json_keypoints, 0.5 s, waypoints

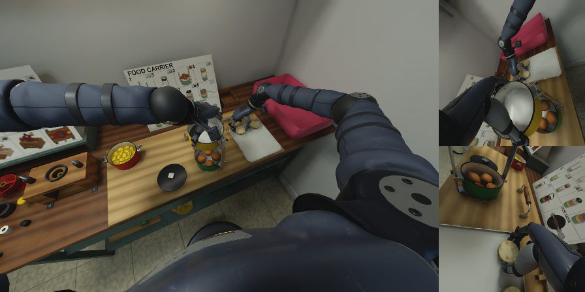R 557 -290 35, -15 -5 -99, 35 93 -11, 45, tips 15 16 125, 24 76 126, 6 76 126, -10 40 66, -22 39 59. L 439 -89 232, 13 4 -99, -57 82 -4, 96, tips 15 20 119, 22 -114 119, 4 -113 122, -12 -110 120, -27 -103 103. Head -19 56. Camera 117 -23 619, 53 -18 -83, -33 -95 0
{"right": {"points": [575.2, -283.8, 153.6, 545.3, -320.6, 38.6, 568.2, -259.9, 31.8], "thumb": [14.8, 15.8, 124.8], "index": [24.3, 76.4, 125.9], "middle": [6.0, 75.6, 125.7], "ring": [-9.6, 39.7, 65.6], "little": [-21.6, 39.3, 59.4]}, "left": {"points": [423.3, -93.7, 350.9, 405.6, -41.2, 229.7, 472.0, -136.1, 234.3], "thumb": [15.0, 19.7, 119.2], "index": [22.3, -113.9, 119.3], "middle": [4.2, -113.4, 121.9], "ring": [-11.9, -110.2, 120.3], "little": [-27.4, -103.2, 102.8]}, "head": [-0.332, 0.976]}

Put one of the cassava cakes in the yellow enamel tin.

{"right": {"points": [575.0, -284.4, 152.2, 547.7, -313.9, 36.5, 565.0, -268.1, 31.2], "thumb": [15.3, 22.8, 123.2], "index": [23.0, 74.2, 125.2], "middle": [6.3, 74.3, 125.1], "ring": [-9.6, 40.2, 61.0], "little": [-20.5, 39.3, 56.1]}, "left": {"points": [433.9, -86.3, 316.1, 406.3, -41.3, 193.7, 473.3, -135.8, 198.8], "thumb": [11.4, -6.8, 124.4], "index": [20.4, -84.2, 126.1], "middle": [5.1, -96.1, 124.5], "ring": [-9.7, -99.3, 123.2], "little": [-27.7, -104.7, 102.5]}}
